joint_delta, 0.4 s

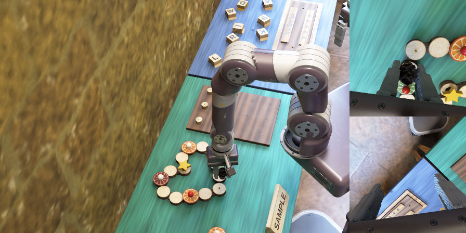R joints 18 10 3 137 0 30 -18, 312 -270 278, 0 0 -100, 0 100 0, 94. L joints 41 8 73 96 4 3 -77, 235 337 69, -1 -1 -100, 53 85 -1, 30. Torso joints 850. Base. Camera -465 890 1376, 57 -33 -75, -56 -83 -7

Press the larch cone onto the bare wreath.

R499505493505498497502500 L561509555429447506492470 T501
